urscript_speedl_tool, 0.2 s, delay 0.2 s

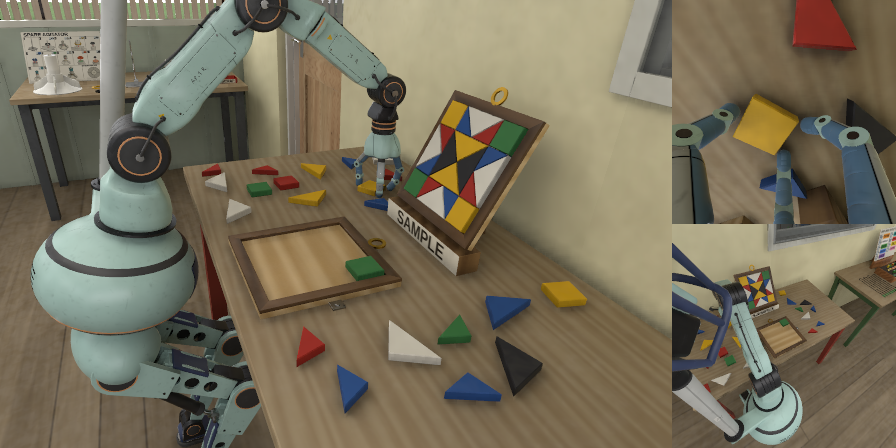R 126 486 1129, 1 100 1, 81 0 -59, 66, tips 0 -63 147, 26 15 146, -26 15 148. Base. Camera 1323, 1 47 88, 100 -2 0

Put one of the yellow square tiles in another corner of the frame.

speedl(in_tool([0.000, 0.000, 0.000, 0.00, 0.00, 0.00]), a=5)
rq_move(182)
set_thumb([0.000, 0.029, -0.001])
set_index([-0.010, -0.008, -0.001])
set_middle([0.012, -0.006, -0.005])
set_base([0.000, 0.000, 0.00])
